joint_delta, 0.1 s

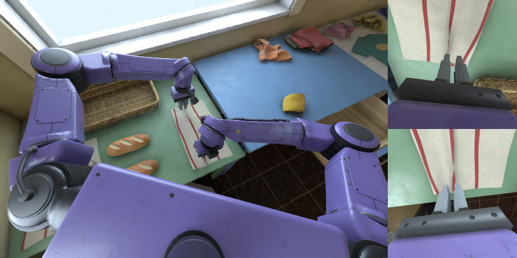R joints 76 22 85 122 44 102 32, 297 15 848, -4 5 -100, 60 -80 -7, 13. L joints 98 38 66 96 69 88 -113, 506 171 849, -4 6 -100, -60 80 7, 14. Torso joints 730. Base. Head 14 63. Camera 111 16 1426, 44 11 -89, 25 -97 0

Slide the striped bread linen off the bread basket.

R504437466480459519543500 L483561499555480444527500 B500500500 E500500
